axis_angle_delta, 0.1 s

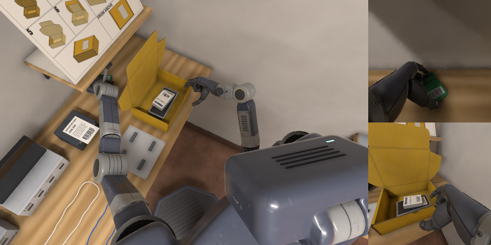R 504 -170 122, 16 56 -82, 98 -5 17, 48, tips 15 4 124, 15 89 125, 6 44 74, -10 41 66, -21 39 60. L 802 135 21, 49 -41 -77, -65 -76 0, 57, tips 15 3 125, 15 -94 126, 6 -45 63, -10 -42 56, -22 -41 51. Base. Camera 113 169 889, 33 -29 -90, -47 -88 11

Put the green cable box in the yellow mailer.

right position: 0.0 0.0 0.0; gripper: 4.8; thumb: 0.0 0.0 0.0; index: 0.0 0.0 0.0; middle: 0.0 0.0 0.0; ring: 0.0 0.0 0.0; little: 0.0 0.0 -0.1
left position: -2.0 0.9 1.4; rotation: -0.05 -0.77 -0.64 3.6; gripper: 4.2; thumb: 0.0 -1.4 0.1; index: 0.1 1.5 0.1; middle: 0.0 0.0 0.0; ring: 0.0 0.0 0.0; little: 0.1 0.1 0.1
base: 0.0 0.0 0.0
